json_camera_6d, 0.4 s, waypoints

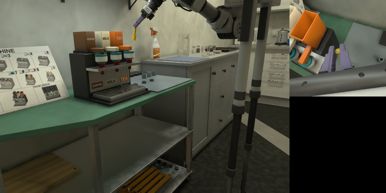R -53 -415 1251, -68 69 25, 8 -27 96, 11. Base. Camera 1103, -3 -96 -27
{"arm": {"position": [-0.053, -0.415, 1.251], "rotation": [-0.726, -0.674, -0.133, 0.079, -0.275, 0.958], "gripper": 0.011}, "base": [0.000, 0.000, 0.000]}

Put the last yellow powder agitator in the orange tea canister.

{"arm": {"position": [-0.124, -0.456, 1.161], "rotation": [-0.607, -0.790, 0.087, 0.462, -0.262, 0.847], "gripper": 0.000}, "base": [0.000, 0.000, 0.000]}
